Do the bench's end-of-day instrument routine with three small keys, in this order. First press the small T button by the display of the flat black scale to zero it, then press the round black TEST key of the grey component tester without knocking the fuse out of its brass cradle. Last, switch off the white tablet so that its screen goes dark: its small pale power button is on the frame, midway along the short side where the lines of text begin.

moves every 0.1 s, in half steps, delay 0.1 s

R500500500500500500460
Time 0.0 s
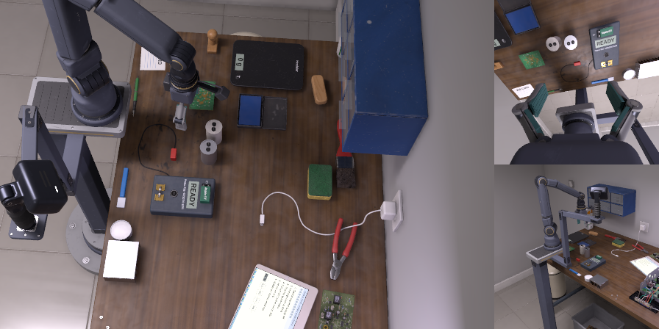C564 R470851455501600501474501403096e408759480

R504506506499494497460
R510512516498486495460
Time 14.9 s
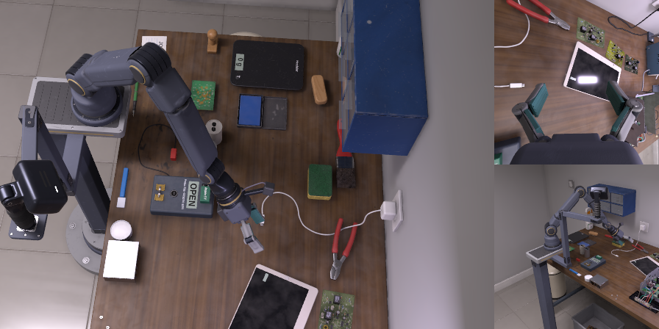C564 R515884385552573457494452412096e455781440

hold
hold
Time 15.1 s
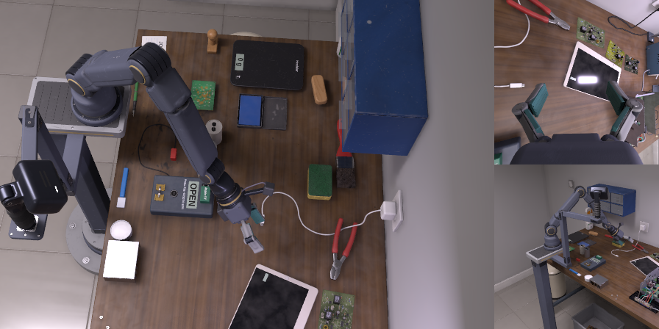C564 R515884385552573457494452412096e455781440

done
